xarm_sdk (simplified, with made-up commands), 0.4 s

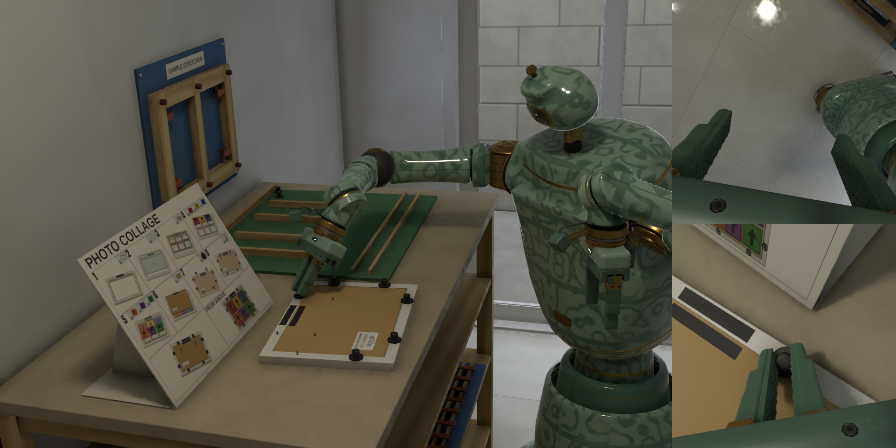R 706 -192 37, 58 4 -81, 7 -100 1, 13. L 401 363 131, 1 0 -100, -42 -91 0, 86. Base. Camera 1357 1347 791, -41 -85 -35, -89 45 -6
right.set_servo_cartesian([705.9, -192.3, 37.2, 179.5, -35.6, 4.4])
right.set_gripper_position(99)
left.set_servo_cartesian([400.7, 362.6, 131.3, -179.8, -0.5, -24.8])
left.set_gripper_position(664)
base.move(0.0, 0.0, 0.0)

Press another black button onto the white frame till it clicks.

right.set_servo_cartesian([705.3, -187.5, 33.1, 179.7, -35.0, 4.5])
right.set_gripper_position(0)
left.set_servo_cartesian([401.1, 362.6, 131.1, -179.8, -0.5, -24.8])
